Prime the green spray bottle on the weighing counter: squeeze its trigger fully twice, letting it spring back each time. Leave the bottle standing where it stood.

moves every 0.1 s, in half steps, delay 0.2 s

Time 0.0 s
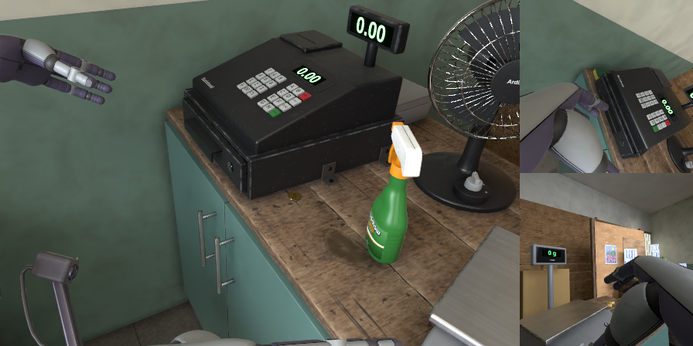C535 R508573297572553545570442458106t516488636i528615637m506616638r482616634 L433567411592539496513461409106t517512636i528385637m506384638r482384634

hold
Lm500501500
Lm500519500r501510502
Lm500542495r504541499
Lm500564476r506569479
Li500501500m500559461r505569459
Lr503541463
Lr501515479
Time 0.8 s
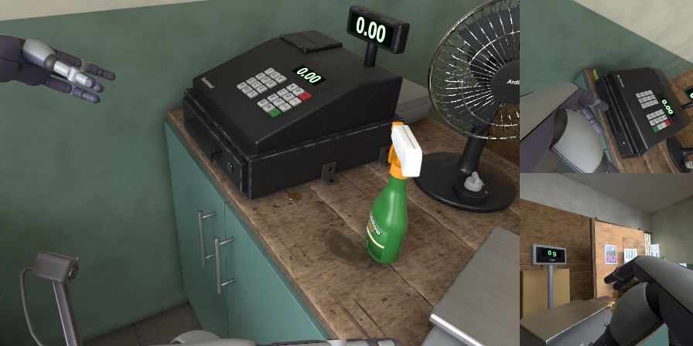C535 R508573297572553545570442458106t516488636i528615637m506616638r482616634 L433567411592539496513461409078t516512636i528385637m505450617r488452617

Lr500505490
Lr500503491
L510500497
L526500493
L551500486499502502500
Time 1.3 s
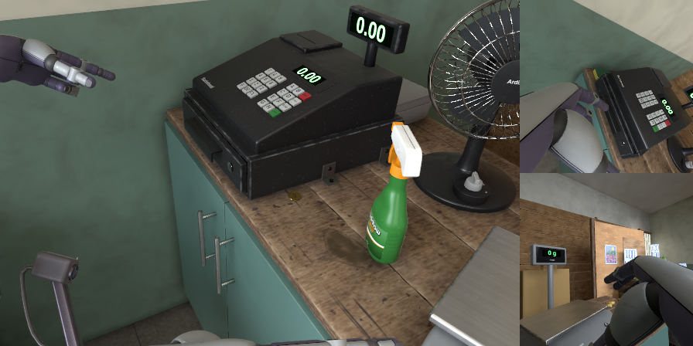C535 R508573297572553545570442458106t516488636i528615637m505616638r482616634 L434567411592539496513461409071t517512636i528386637m506463599r489469589

L575500478500504504500
L589498475500504504500
L595498473499502504500
L598500475499502504500
L599500473500504504500
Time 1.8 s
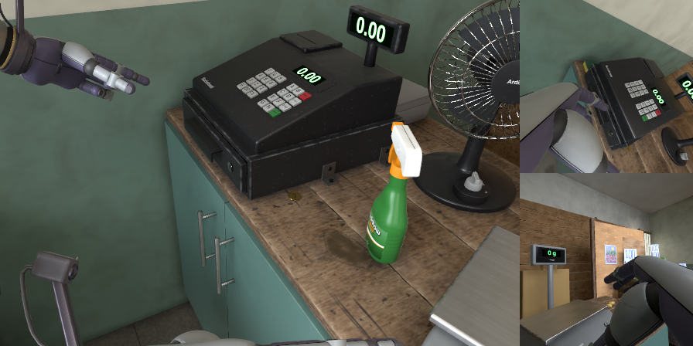C535 R508573297572553545569442458106t516488636i528615637m506616638r482616634 L454567406590542494512461409071t517512636i528386637m506463599r489469588

L599502473500504504500
L597502474
L597502474499504502500
L599502473499504504500
L598504475500504504500
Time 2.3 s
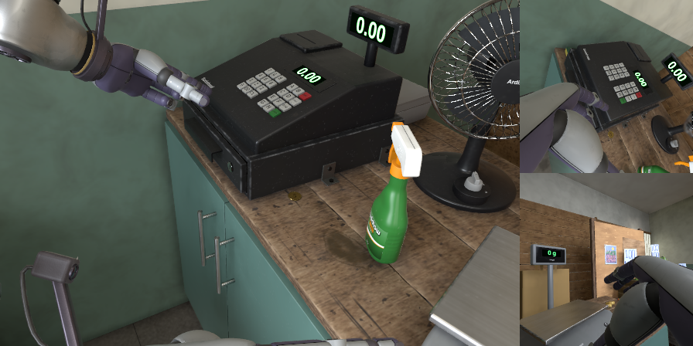C535 R508573297572553545569442458106t516488636i528615637m505616638r482616634 L481568398588546491511461409071t517512636i528386637m506463599r489469588

L598504475500504504500
L598506475
L598508475499502502500
L596510476500504504500
L596512476500504504500
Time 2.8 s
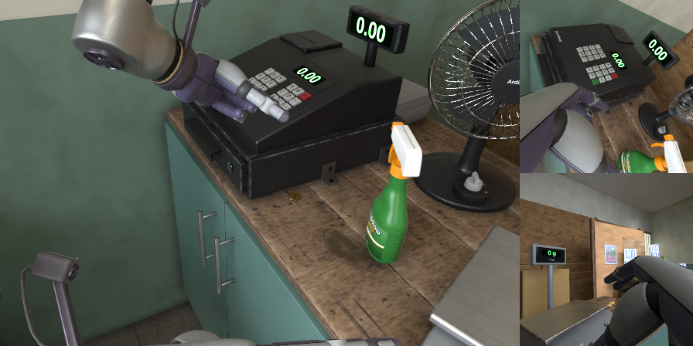C535 R508573297572553545569442458106t516488636i528615637m506616638r482616634 L509570391586550488510461409071t517512636i528386637m506463599r489469588

L591516478499502502500
L587520481499502502500
L571520485
L547514491500502500500
L524508494
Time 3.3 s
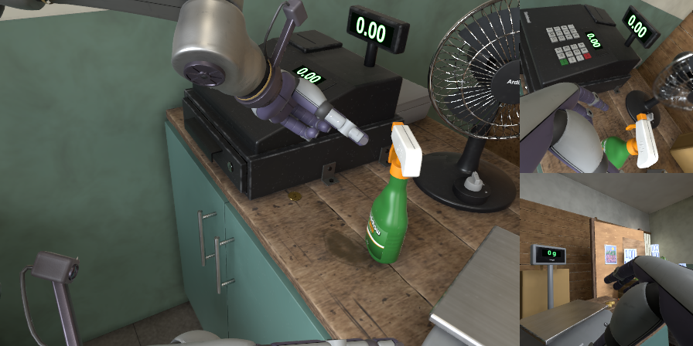C535 R508573297572553545570442458106t516488636i528615637m505616638r482616634 L533575385583554486510461408071t517512636i528386637m506463599r489469588

L509504499
hold
hold
L499500502
L505506504
L514512508
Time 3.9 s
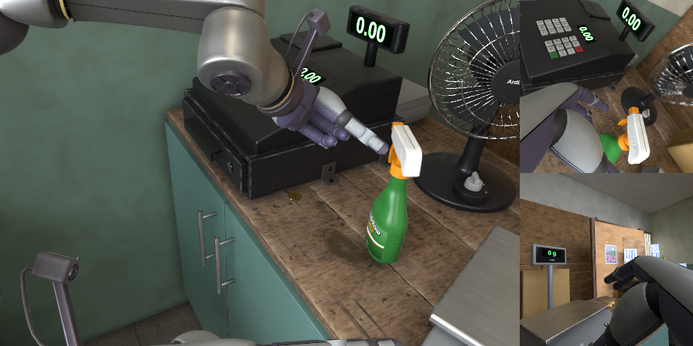C535 R508573297572553545570442458106t516488636i528615637m505616638r482616634 L536576385583553485509461408071t517512636i528386637m506463599r489469588

L524518510
L532526511
L539530509
L543530506
L540526501
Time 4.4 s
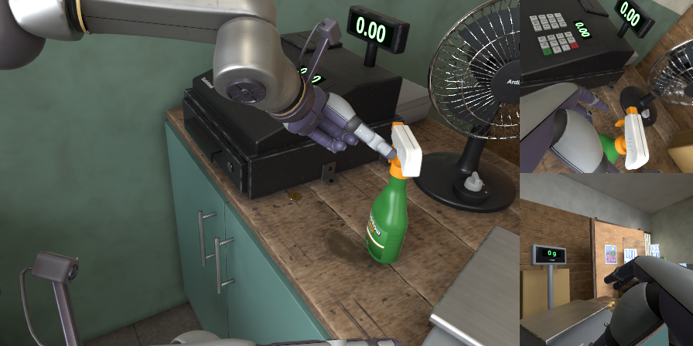C535 R508573297572553545570442458106t516488636i528615637m506616638r482616634 L542581387583554485509461408071t517512636i528386637m506463599r489469588

L537524500t500497501i499506501
L527520498t500492501i499508501
L518512499t500491501i499507501
L510504497t500495500i500504500
Lt500498501i500503501m500501499r500501500
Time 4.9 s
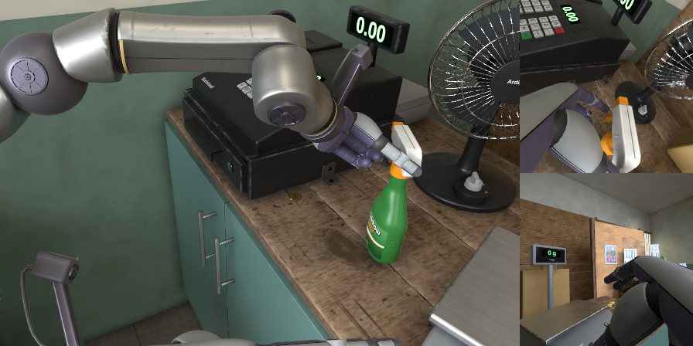C535 R508573297572553545570442458106t516488636i528615637m506616638r482616634 L551587387583554485509461408063t517507637i528393638m505463599r489469588

Lt500490502i499512501m500502496r500501497
Lt500496500i500502500m500500499r500501500
Lt500490500i499508500m500501497r500501497
Lt501483500i499518500m500502495r500501495
Lt501478500i498524500r500501495
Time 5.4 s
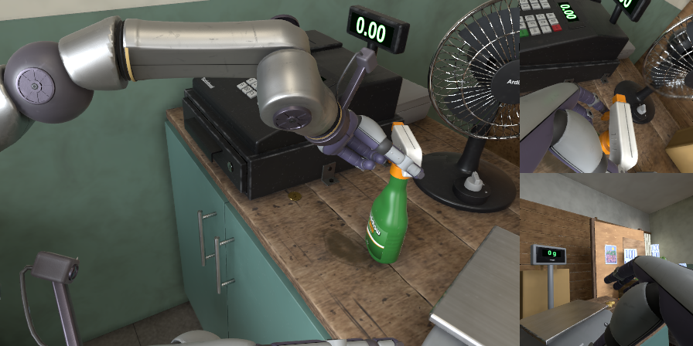C535 R508573297572553545570442458106t516488636i528615637m506616638r482616634 L552587387583553486509461408052t517499638i527398639m505464597r489470587

L500500500497502501500t502471499i498531498m500502495r500501495
L501500498496502500500t501471499i498529498m500502495r500501495
L501500498494500500500t501468496i498530495m500502495r500501495
L500500496492500499500t500469496i498528495m500501495r500501495
L500502496494500500500m500501495r500501495
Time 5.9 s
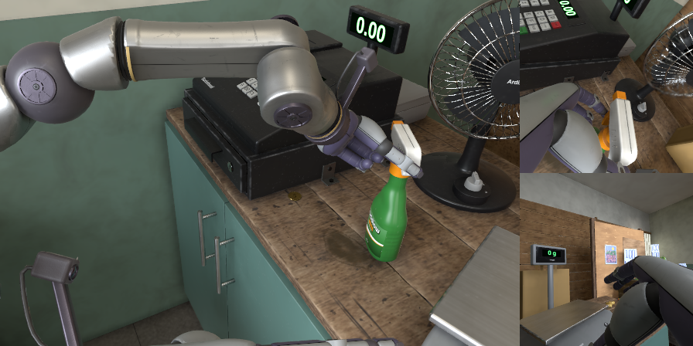C535 R508573297572553545570442458106t516488636i528615637m506616638r482616634 L552588386583553483509458410039t518493638i526407639m506467589r489471579

L500504496494500500500i498529495m500501495r500500495
L500504496
Lt505471496m500500496r500500497
hold
hold
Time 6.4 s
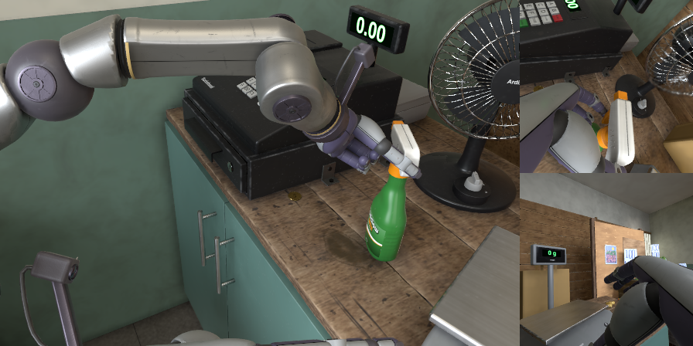C535 R508573297572553545570442458106t516488636i528615637m505616638r482616634 L552587386584551481508453412037t514491638i526407639m506469582r489472572

L500502500504500501500t504478498i498522497
L500502504508500501500t501493500i499508500
L500500506511500500500t499500500i500499500m500500501r500500501
L500498506511500500500t498501500i500498500
L501498503508500501500t499499500i500501500
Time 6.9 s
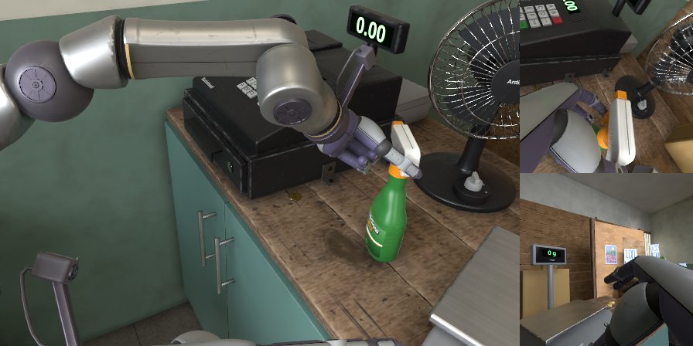C535 R508573297572553545570442458106t516488636i528615637m506616638r482616634 L552588386583552483509457410040t516494637i526405639m506469580r489472571

Lt500498501i500503501
Lt500501501i500500501m500500503r500500503
Lt501506500i500496500m500498510r500499509
Lt502508500i500495500m500497510r500499510
L501502498498500499500t502491501i499510501m500496512r500498511
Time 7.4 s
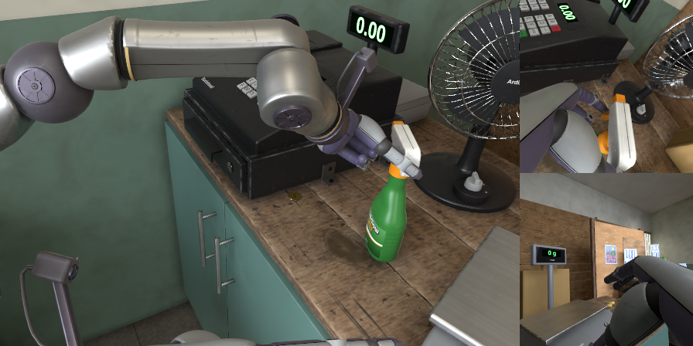C535 R508573297572553545570442458106t516488636i528615637m506616638r482616634 L552587387583554485509461408050t514499638i527397639m506469582r489472573

L499500497496500500500t502474500i498527500m500499504r500499503
L500500496494500500500t502463498i497537498m500501496r500500496
L500500496492500499500i498534497m500502495r500501495
L501500498492500499500t501471496i498530495m500502495r500501495
L501500498492500499500t502471496i498529495m500501495r500501495
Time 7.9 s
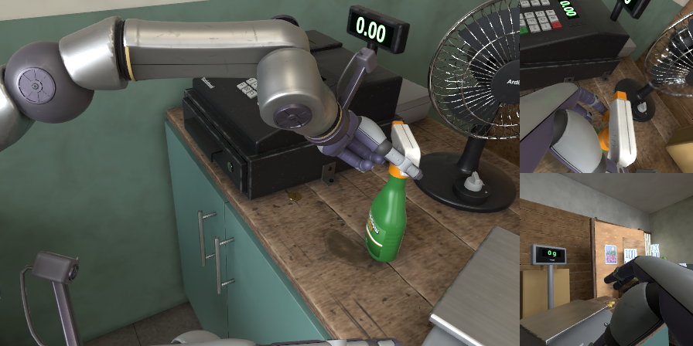C535 R508573297572553545570442458106t516488636i528615637m506616638r482616634 L552588386583553483509458410039t517492638i526406639m506466590r489471580

L500500496m500501495r500501495
L499500497497500501500i498528496m500501495r500500495
Lm500501495r500500496
hold
Lt506472497m500500497r500500498
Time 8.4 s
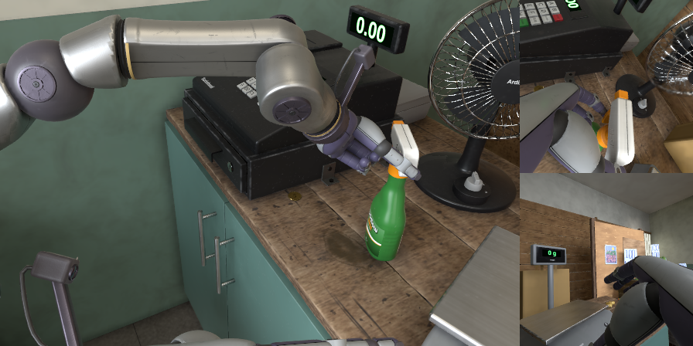C535 R508573297572553545570442458106t516488636i528615637m506616638r482616634 L552588385583552481509453412037t513491637i526407639m506468583r489472573

L500500500502500501500t503486499i499515499m500500499r500500499
L501500503506500500500t499500500i500499500m500500502r500500501
L500498504509500499500t499501500
L500498506509500499500t499500500i500499500
L499500504508500501500t501499501i500503501
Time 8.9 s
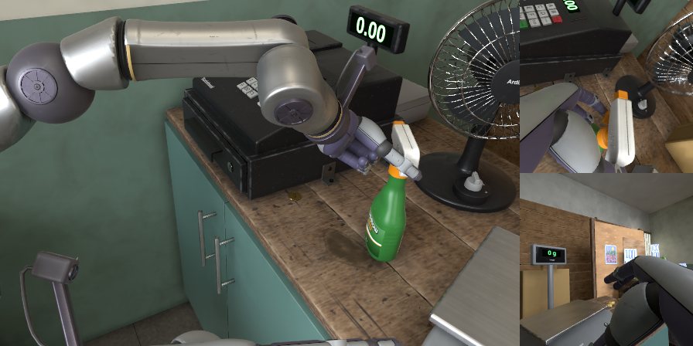C535 R508573297572553545570442458106t516488636i528615637m506616638r482616634 L552588386583553483509457410044t512495637i527400639m505469582r489472572

L499500502506500500500t501499501i500503501
Lt502505501i500497501m500498507r500499506
L500498500t504512499i501493501m500497510r500499510
L496496500t504516497i501487498m500497510r500499511
L491494501t502510497i501488496m500497509r500498509
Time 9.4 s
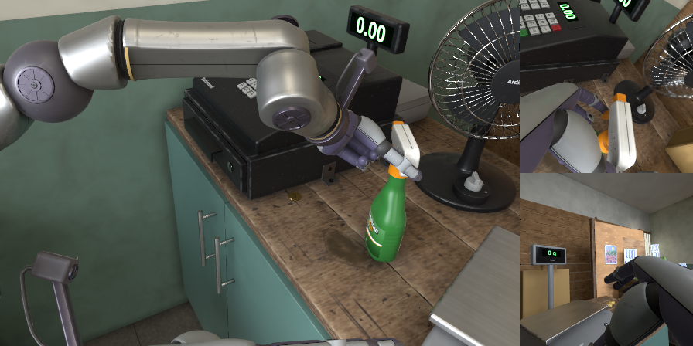C535 R508573297572553545570442458106t516488636i528615637m506616638r482616634 L552587387583553485509461408057t514503638i528394639m506467588r489472577

L483488504t501504499i501494498m500498507r500498506
L472482506i500499500r500499504
L456472508t500499500i500502501m500499502
L442462511i500502501r500500501
L432456514
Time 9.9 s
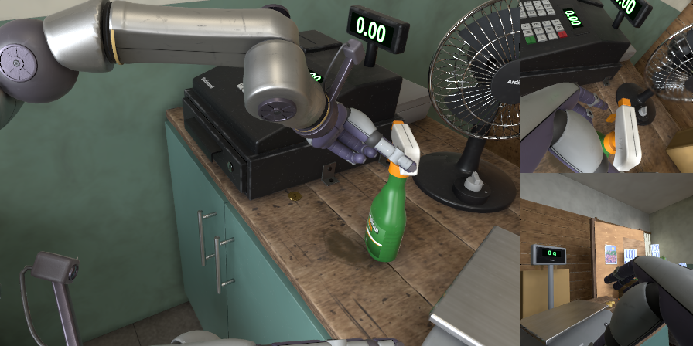C535 R508573297572553545570442458106t516488636i528615637m505616638r482616634 L545583388583553485509461408072t517513636i528384637m506464598r489470587

L432458514
L442462511
L458474507
L475486503
L490494503
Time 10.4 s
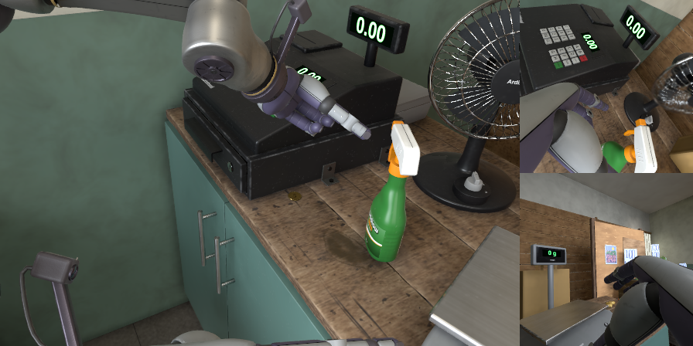C535 R508573297572553545570442458106t516488636i528615637m506616638r482616634 L529573391584553485509461408071t517512635i528386637m505464598r489470588

hold
hold
hold
hold
hold
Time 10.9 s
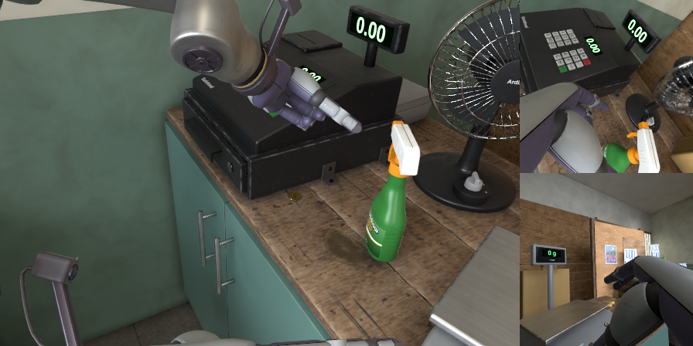C535 R508573297572553545570442458106t516488636i528615637m505616638r482616634 L528572391583553485509461408071t517512635i528386637m506464598r489470588

hold
hold
hold
hold
hold
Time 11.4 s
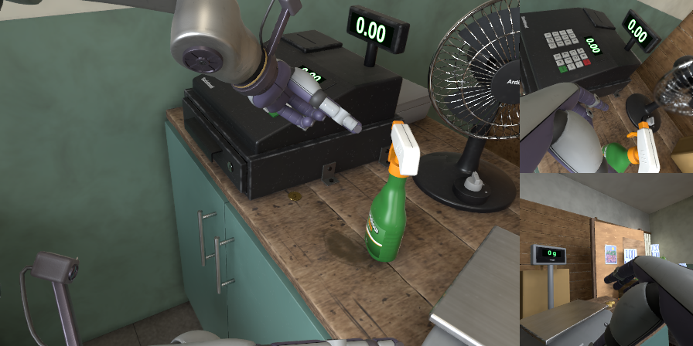C535 R508573297572553545570442458106t516488636i528615637m505616638r482616634 L528572391583553485509461408071t517512635i528386637m506464598r489470588

done
